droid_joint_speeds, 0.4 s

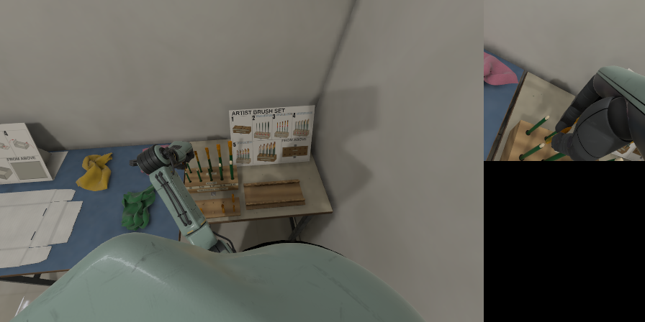R joints -77 18 105 -29 -93 36, 301 540 981, 7 1 -100, 86 50 6, 0, tips 19 45 148, 22 66 150, 8 53 79, -13 50 70. Torso joints 707. Base. Head 40 54. Camera 86 47 1677, 45 37 -81, 64 -77 0

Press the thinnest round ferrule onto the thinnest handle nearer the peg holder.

[0.00, -0.02, -0.06, 0.01, 0.05, 0.03, 1.00, 0.000, 0.000, 0.000, 0.000, 0.000, 0.000, 0.000, 0.000, 0.000, 0.000, 0.000, 0.000, 0.000, 0.000, 0.000, 0.000, 0.00, 0.00]
